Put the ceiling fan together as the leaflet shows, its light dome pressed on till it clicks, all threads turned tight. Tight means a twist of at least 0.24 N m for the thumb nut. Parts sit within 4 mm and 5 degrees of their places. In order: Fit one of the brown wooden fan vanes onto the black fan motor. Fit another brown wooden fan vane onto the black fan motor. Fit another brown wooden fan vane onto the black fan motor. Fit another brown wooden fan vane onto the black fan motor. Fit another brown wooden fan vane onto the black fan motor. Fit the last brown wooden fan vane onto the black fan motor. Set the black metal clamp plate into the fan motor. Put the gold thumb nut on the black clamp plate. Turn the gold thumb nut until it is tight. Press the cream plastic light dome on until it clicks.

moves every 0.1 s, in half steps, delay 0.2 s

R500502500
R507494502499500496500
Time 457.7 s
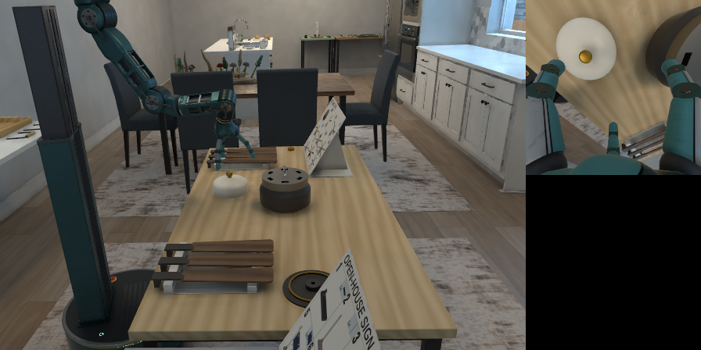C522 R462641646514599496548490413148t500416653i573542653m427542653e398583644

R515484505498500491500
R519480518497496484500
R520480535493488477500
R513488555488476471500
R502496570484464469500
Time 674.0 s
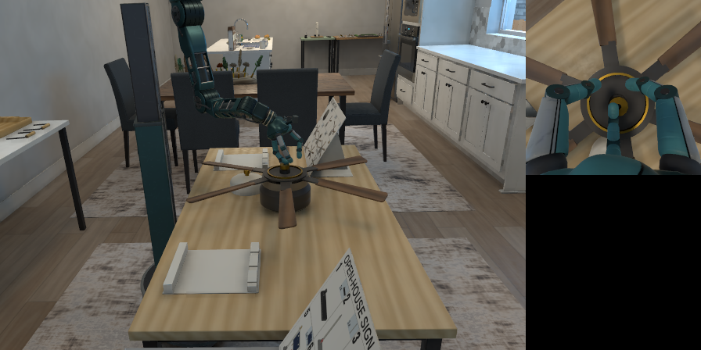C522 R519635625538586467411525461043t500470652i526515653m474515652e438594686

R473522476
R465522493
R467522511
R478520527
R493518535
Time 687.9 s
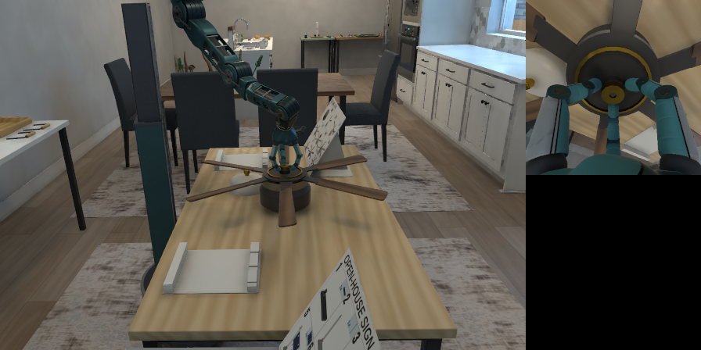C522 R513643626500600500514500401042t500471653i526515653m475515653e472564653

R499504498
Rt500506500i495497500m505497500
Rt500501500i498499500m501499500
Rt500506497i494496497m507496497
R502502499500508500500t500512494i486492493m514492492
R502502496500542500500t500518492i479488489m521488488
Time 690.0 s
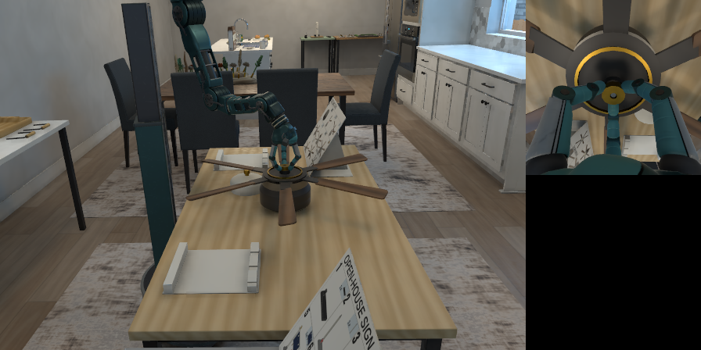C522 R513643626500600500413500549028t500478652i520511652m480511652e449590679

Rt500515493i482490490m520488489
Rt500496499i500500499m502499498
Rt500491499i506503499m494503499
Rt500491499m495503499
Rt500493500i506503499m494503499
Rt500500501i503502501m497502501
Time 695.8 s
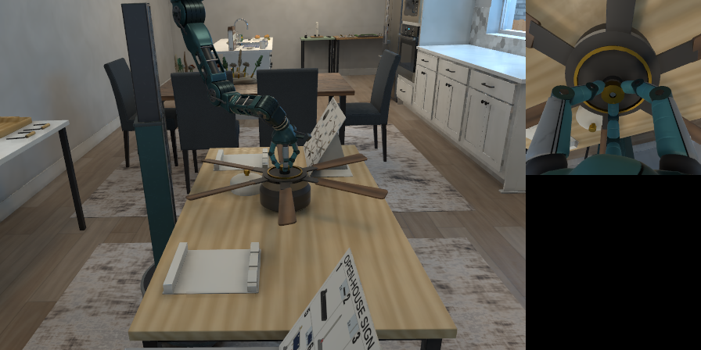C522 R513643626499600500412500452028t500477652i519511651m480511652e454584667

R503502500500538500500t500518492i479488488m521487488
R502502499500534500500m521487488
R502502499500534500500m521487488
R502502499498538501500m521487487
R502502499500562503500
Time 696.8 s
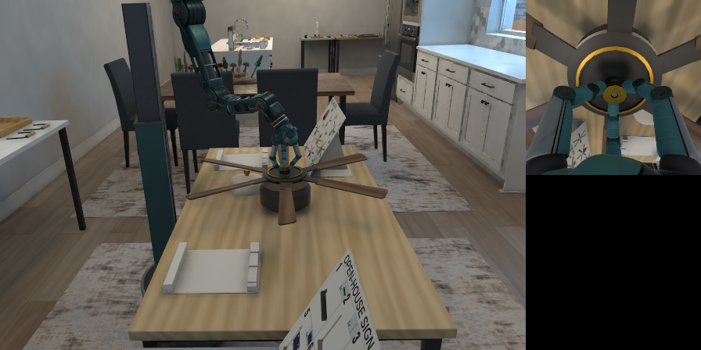C522 R514643627501600500412501548027t500479651i521512652m481511651e449591679

hold
hold
Rt500499499i491495496m506496497
Rt500491500i506503500m495503499
Rt500492499i505503499
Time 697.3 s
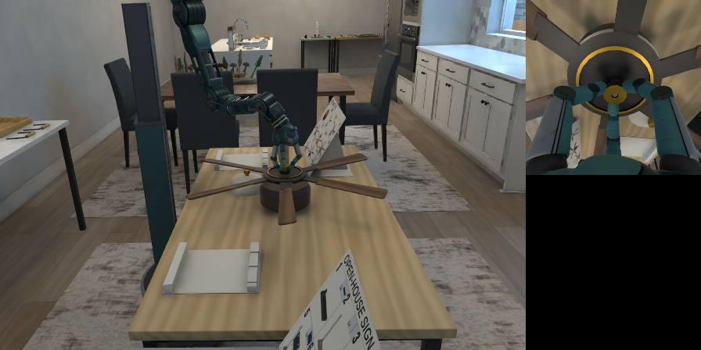C522 R514643627500600500407500536027t500480651i521512652m481511651e449590678

R497504500t500491499m495503498
Rt500499500i504502500m494503500
Rt500501502i501501501m497502502
Ri500500501m500500502
Ri499499501m501499502
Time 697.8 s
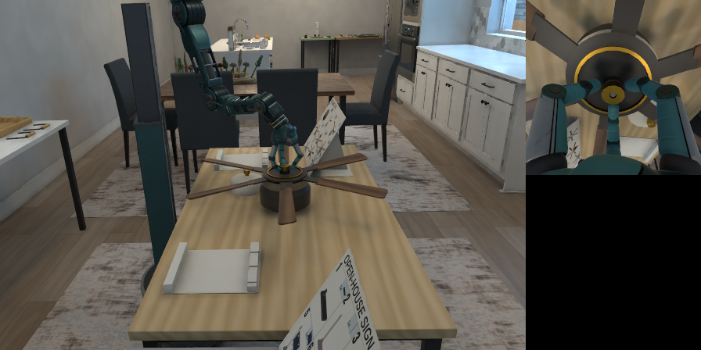C522 R513643627500600500407500536043t500469650i526515651m475515649e449590678

hold
Rt500499500
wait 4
R498500501
hold
hold
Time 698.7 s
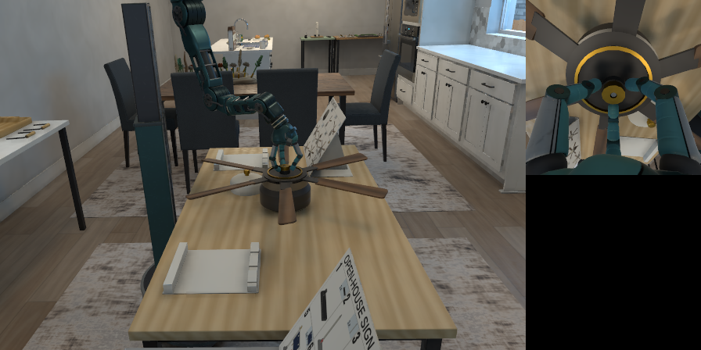C522 R513643627500600500407500536042t500471652i526515652m474515652e449590678

hold
R500504500501462502500
R500504500500424503500
R502502496500408500500
R503502497500412500500
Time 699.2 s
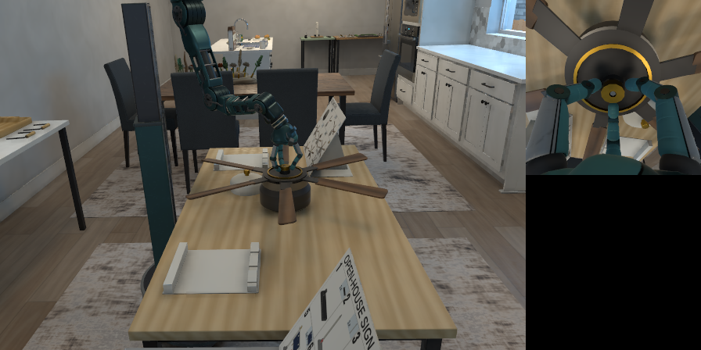C522 R513643627499600501402499519042t500471652i526515652m474515652e449590677

R503500497500444497500
hold
R500502500500496500500
hold
hold
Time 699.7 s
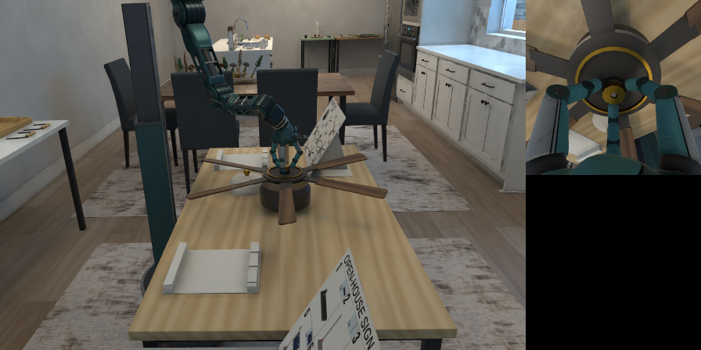C522 R513643627500600500405500470042t500471652i526515652m474515652e452586670

Rt500502500i498499500m502499500
Rt500504500i496498500m504498500
Rt500504500i496498500
Rt500504500i496498500m504498500
Rt500504500i496498500m504498500
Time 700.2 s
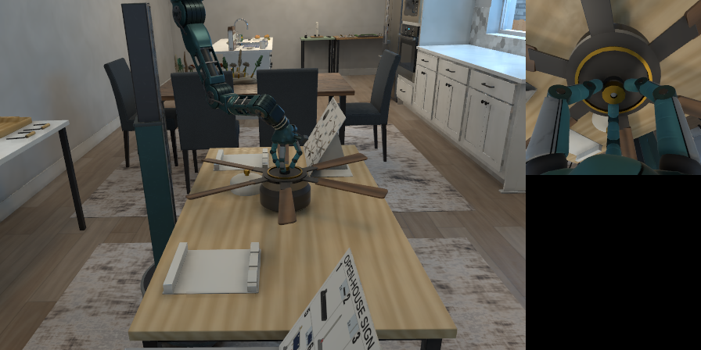C522 R513643627500600500405500469039t500472652i524514652m476514652e452586670

R500502500500504500500t500499500i499500500m501500500
R500502500500516500500t500506497i491495496m509495496
R500502500500530500500t500514494i482490490m517490491
R500502500500538500500t500519491i477486486m523487486
R500502500500538500500m522487487
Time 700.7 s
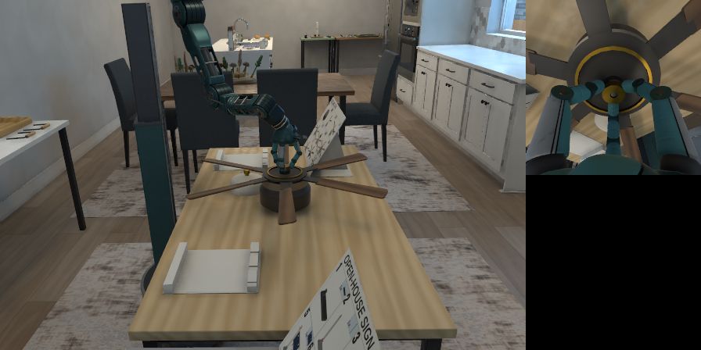C522 R513643627500600500403500477030t500476652i520512652m480512652e452587671

R498500501500538500500t500516492
R500500503500538500500i479488488
R500500506500526500500
Rt500516493
R503502503
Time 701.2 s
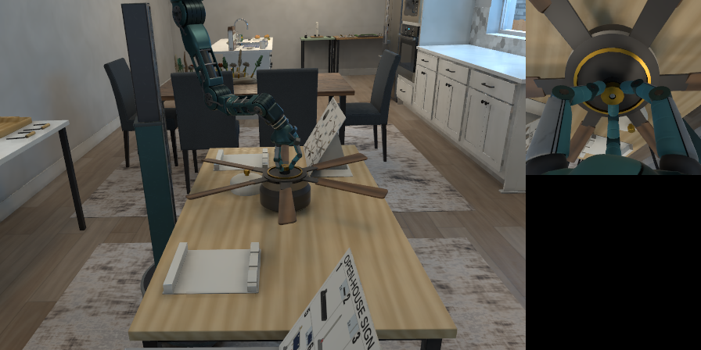C522 R513643626499600500400499506028t500478651i518510651m479512652e450589675

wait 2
Rt500490500i505503499m495503499
Rt500492499
Rt500492498i505503499m495503499
Rt500495500i505503499m494504500
Rt500499501i507504501m493504501
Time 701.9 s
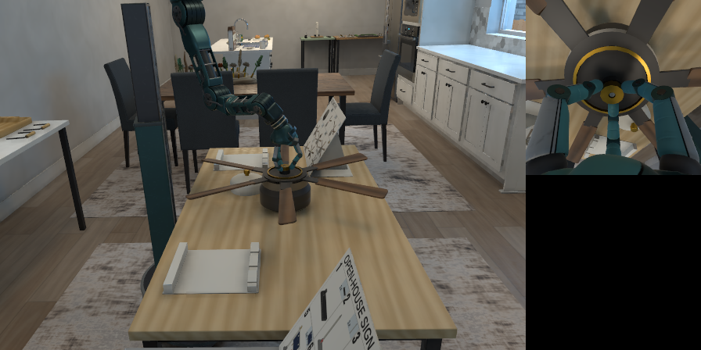C522 R513643627500600500401500510036t500471651i521512650m478512650e449589676

Ri505503502m496503502
Rt500501501
Rt500500501
Ri500500501
hold
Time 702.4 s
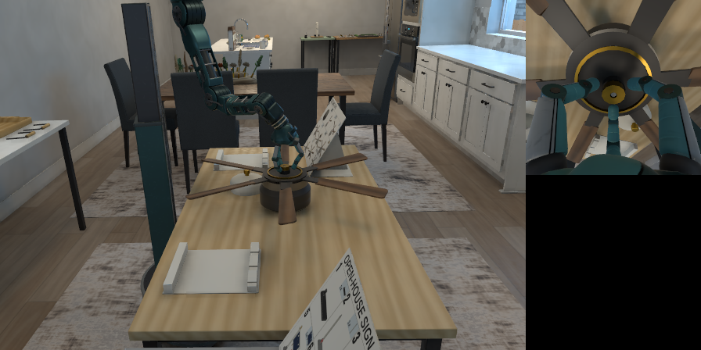C522 R513643627499600500401499511049t500467652i529517652m471517652e450589676

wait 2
R500488500t500505500i495497500m504497500
R500474500499498498500t500510500i491495500m509495500
R496460501494492500500t500511500i489494500m510494500
R490454501489482499500t500511500i489494500m510494500
R486458502480470499500t500511500i489494500m510494500
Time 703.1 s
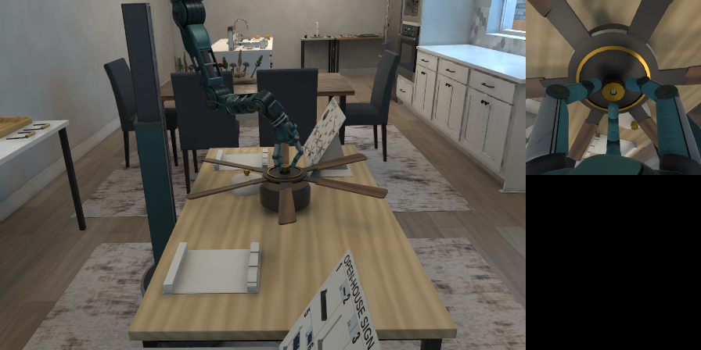C522 R513641627500600500401500511044t500470652i526515653m473516652e450589676

R480468501473460497500t500504500i498499499m503498500
R476480503469452498500t500510495i486492492m513492493
R472488501466446498500t500502500i497498500m502499500
R470496499465444499500t500502501m502499501
R469500501465444499500i502501503m499501503
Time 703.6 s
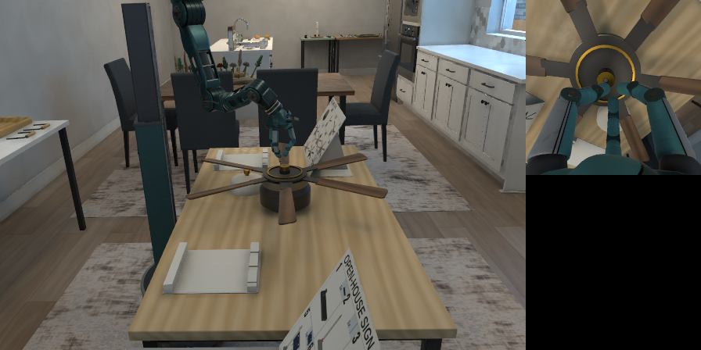C522 R509630626505598481402501481011t500486651i512507651m488507651e445592680

R467504502464442502500t500512494i484491490m516491490
R466508501466440503500t500501500i499500500m501499500
R466510503467440508500t500506497i492495495m508495495
R466510503467440511500t500497502i503502502m497502502
R469512504468442512500
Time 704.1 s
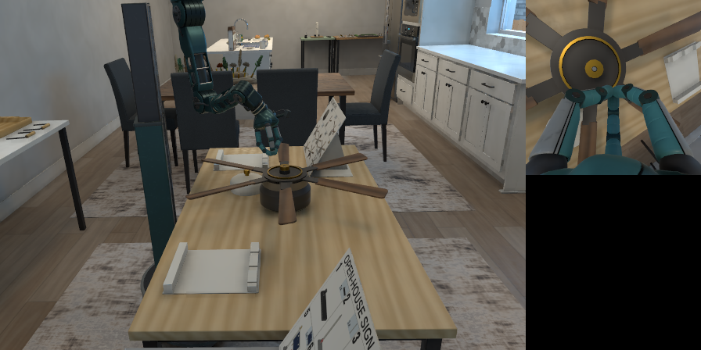C522 R502629626519589459421489440000t500492650i506503650m493504650e435595688

R469514504468442515500
R467516502468442518500
R467518502470442521500
R467520502472442522500
R467520502469442522500
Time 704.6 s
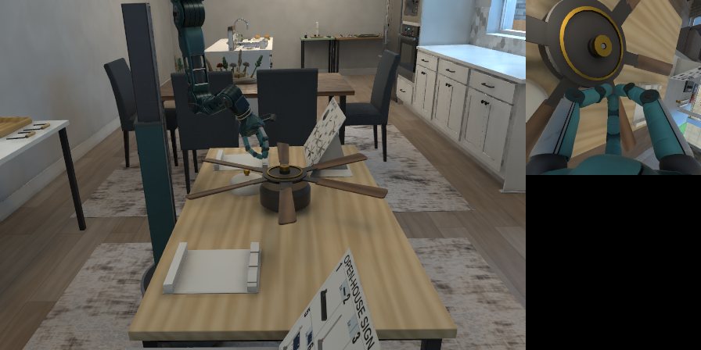C522 R493632627537577449469458415005t500489652i509505652m490506652e429597694

R466522503470442521500
R464524505472440519500
R466526503473438518500
R464528502475438517500
R465528499476438513500
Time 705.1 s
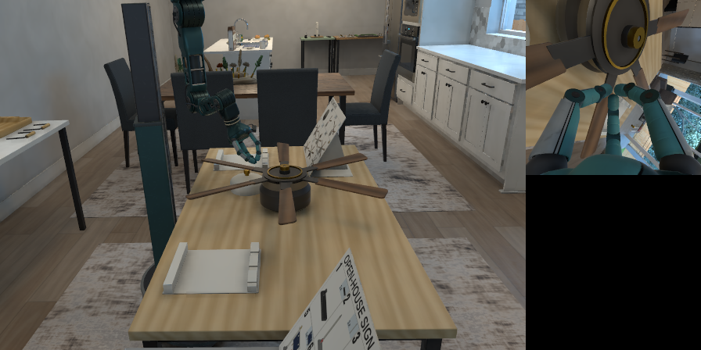C522 R484637628550572452523436427005t500489652i509505652m490506652e426597699

R463532498481436509500
R464534495484434506500
R462534493486432502500
R460534497489432496500
R460536500490432495500
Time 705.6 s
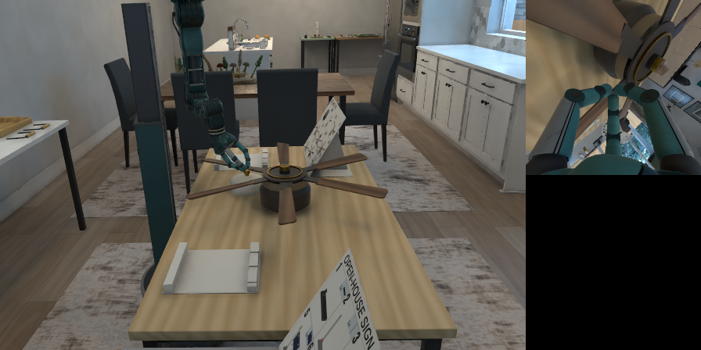C522 R475643628564570469559429461005t500489652i509505652m490506652e425597700

R461538507492432494500
R464538513493432492500
R466538519495432491500
R469538525496434490500
R473536527499438490500
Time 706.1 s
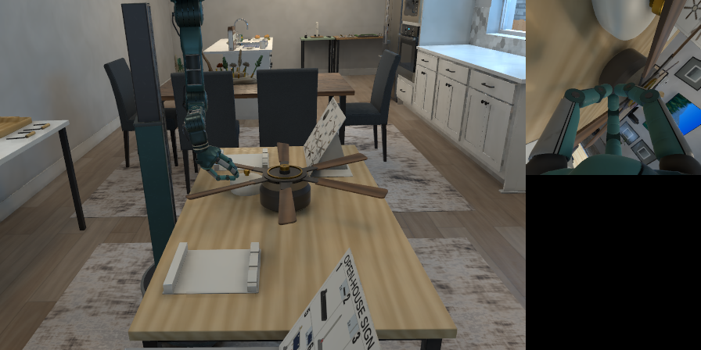C522 R465653630575565511564424512005t500489652i509505652m490506652e426596691

R477534525499446490500
R482534521499456493500
R486532517499466493500
R491526514499476496500
R495518510500486497500
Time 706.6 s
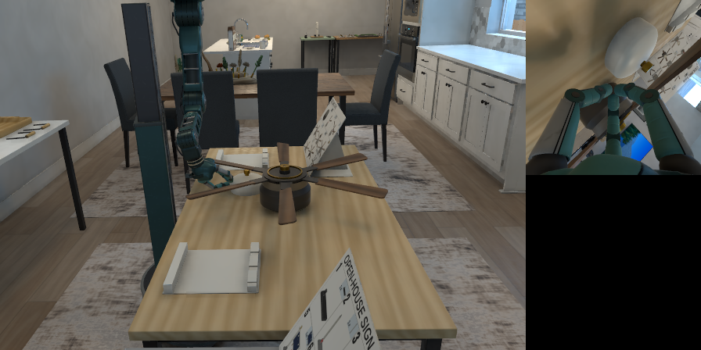C522 R458661637567559545544419539005t500489652i509505652m490506652e425594680

R498512504
R500506500500498500500
R500504500
hold
hold
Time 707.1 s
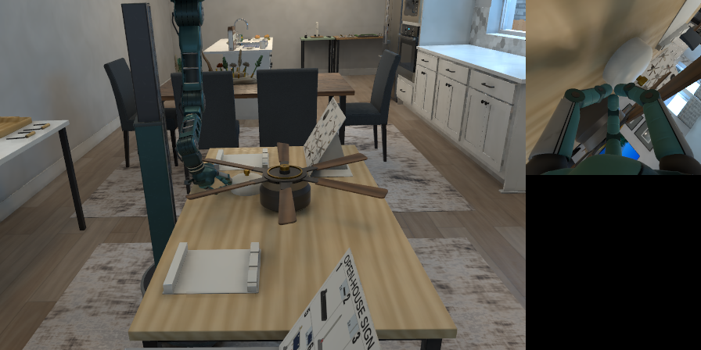C522 R456665640561557556535418546005t500489652i509505652m490506652e425593676

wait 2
R512510511
R523518520
R528528523
R524534519
R516536512
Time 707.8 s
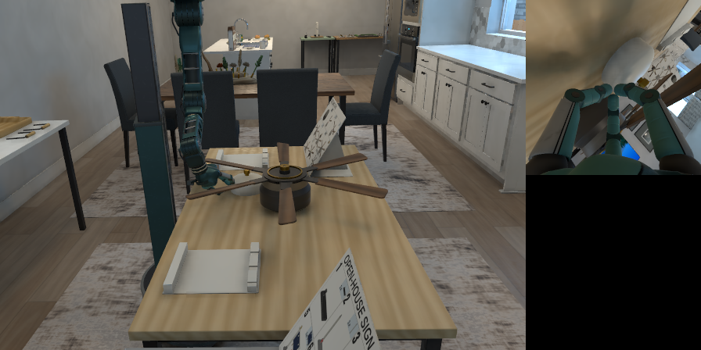C522 R459668642561557556535418546005t500489652i509505652m490506652e426594678

R508532506
R508522512
R514510522
R518504530
R518502530
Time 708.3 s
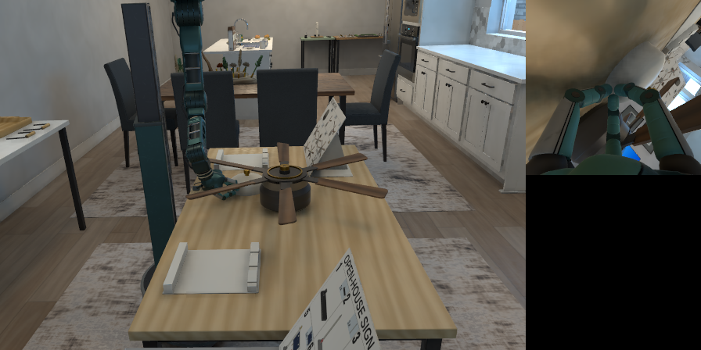C522 R463674646561557556535418545005t500489652i509505652m490506652e427593677

R518504530
R518504527i501501500
R517504525
R517502525
R510502515i501501501
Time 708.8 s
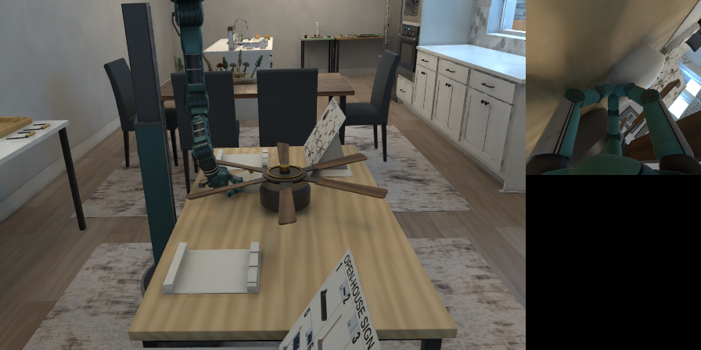C522 R468674654561557556535418546005t500489652i509505652m490506652e428595685

hold
Ri501501501
hold
hold
R500502500
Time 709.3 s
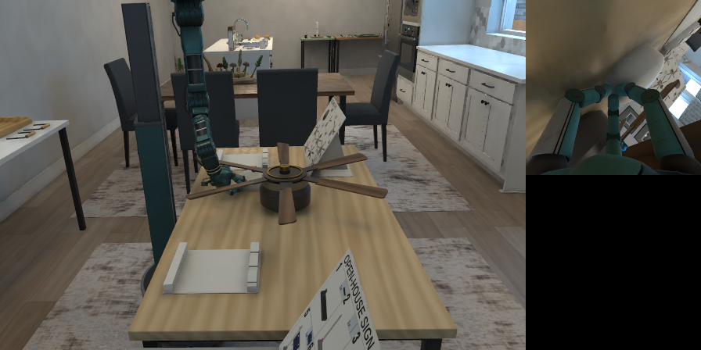C522 R469674656561557556535418546006t500489652i510506653m490506652e428596688

hold
R499502498t500497500i502501500m497502501
R495498488t500491500i508505500m492504501
R492494473t500486500i512507500m488507500
R488484452494500502500t500487500i512507500m488507500
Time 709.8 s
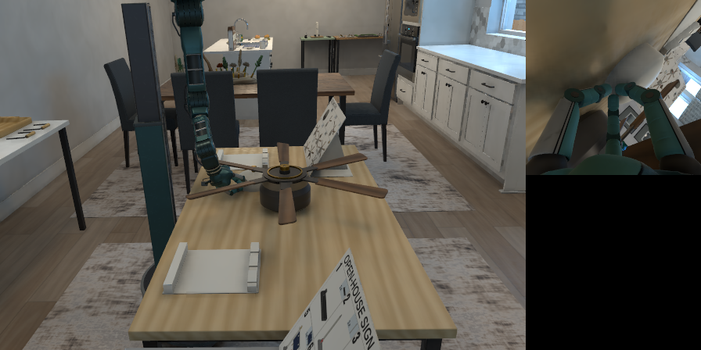C522 R469674656561557556535418546009t500487652i511506653m489507652e428596688

R483476435488502505500
R486468427477508510500
R495462430464512513500
R505452445454516517500
R514446458446518518500
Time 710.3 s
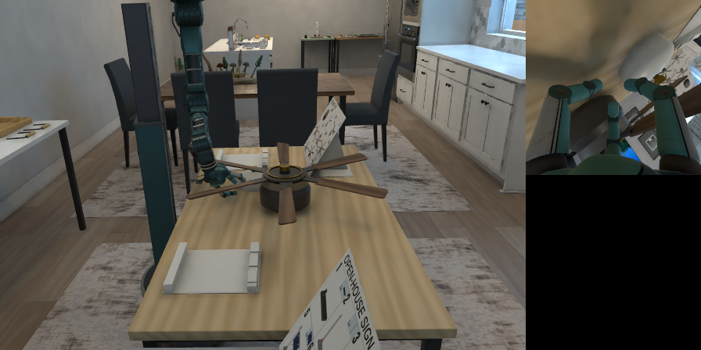C522 R466669643560564549539424552038t500472652i524514653m476514653e428595684

R519442473441518517500
R521438484438518517500
R528436502437514516500
R536436519435508514500
R545442548444494515500
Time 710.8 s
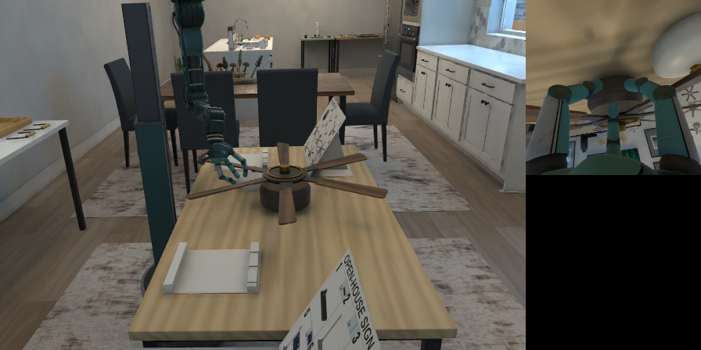C522 R469653631550587497560468574039t500472652i524514653m475514653e424597703

R550452573456482517500
R548472591474472522500
R539490602494464529500
R524506604512462538500
R515516599521462543500
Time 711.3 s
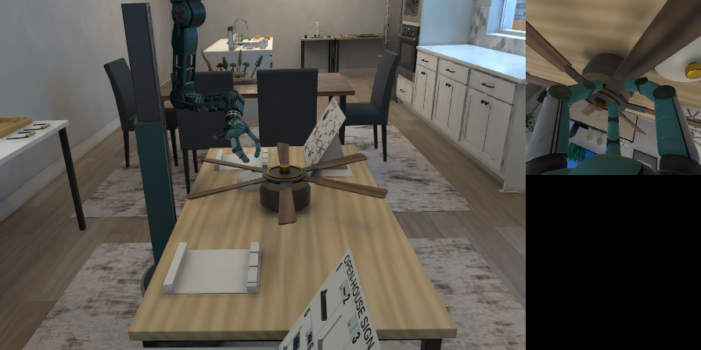C522 R480640647538587468551509586039t500472652i524514653m475514653e409595710

R505524588525464544500
R501530574526468541500
R499536557523476533500
R499540541518484524500
R498534525512490516500
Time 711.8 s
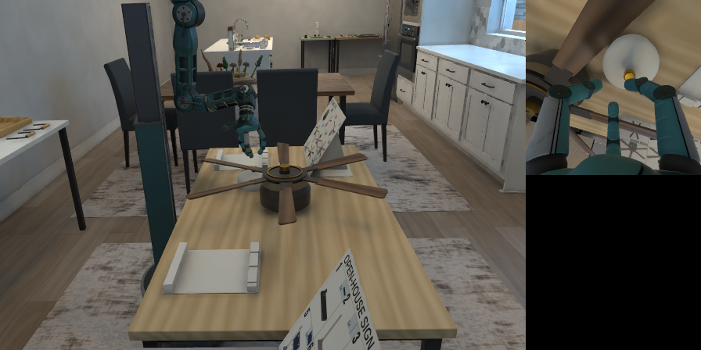C522 R482644669511599492520505598040t500472652i524514653m475514653e414596703

R499524514506494510500
R500514506
R500508503
R500504500
R500504500501500502500
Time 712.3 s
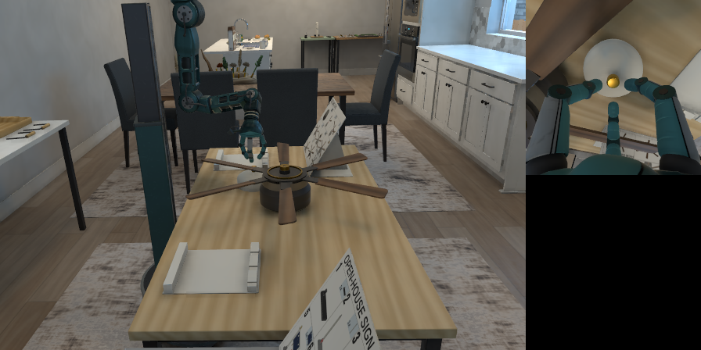C522 R482651675500600500513500599040t500472652i524514653m475514653e418597702

hold
hold
hold
R500514500
R500526500
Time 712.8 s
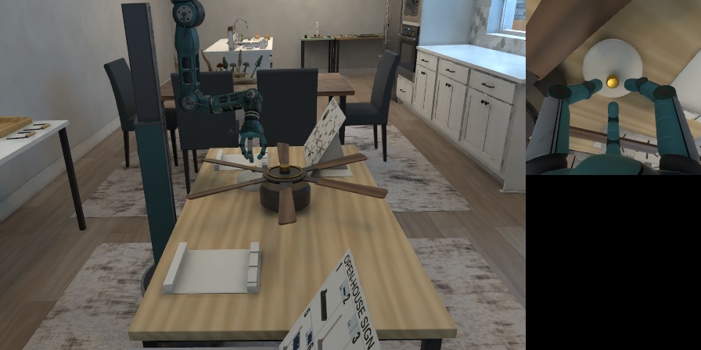C522 R482651675500600501513499599040t500472652i524514653m475514653e419597702

R500536500
R502540499499500498500
R502540499
R500536500
R501524502
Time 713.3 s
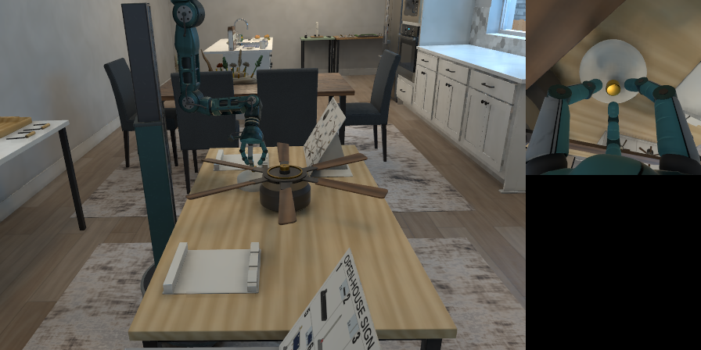C522 R482658675500600500513500599040t500472652i524514653m475514653e419597702

R501512502
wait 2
Rt500503500i497498500m503498500
Rt500505500i495497500m505497500
Rt500505500
R500504500t500505500i495497500m505497500
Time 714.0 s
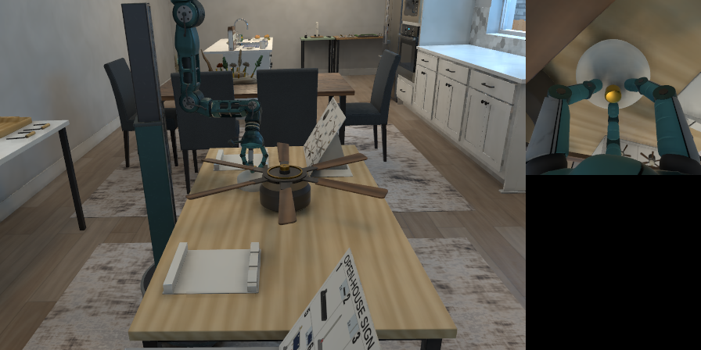C522 R482662675500600500513500599038t500473652i524514653m476514653e419597702

Rt500505500i495497500m505497500
Rt500505500i495497500m505497500
Rt500505500i495497500m501499500
Rt500504498i495497497m506497497
Rt500511494i486492491m516491491
